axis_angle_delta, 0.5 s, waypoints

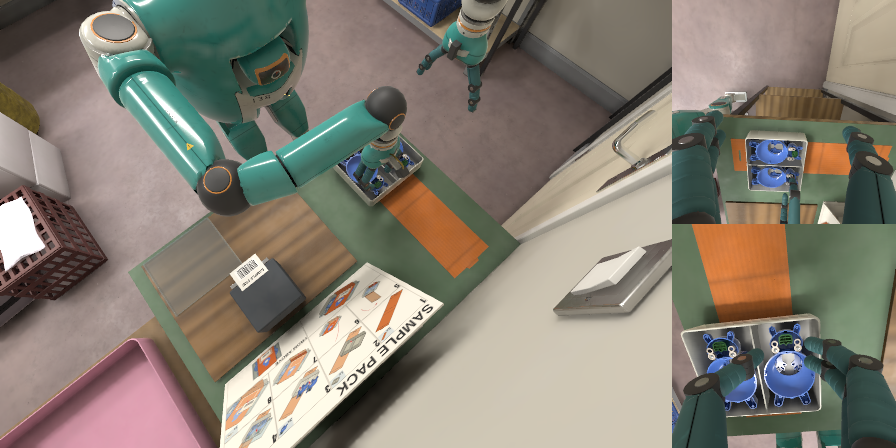R 476 50 76, 5 1 -100, -6 -100 -1, 44, tips 0 -31 146, 12 30 147, -12 30 147. L 445 281 176, 0 0 -100, 100 0 0, 126, tips 0 75 145, 12 -74 147, -12 -74 147. Base. Camera 690 -235 759, -26 18 -95, 65 76 -4

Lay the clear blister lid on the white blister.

right position: -2.5 -8.9 4.4; rotation: 0.02 0.16 -0.99 17.3; gripper: 12.0; thumb: 0.0 -4.3 -0.1; index: 0.0 4.0 -0.1; middle: 0.0 3.8 0.1
left position: 0.0 0.0 0.0
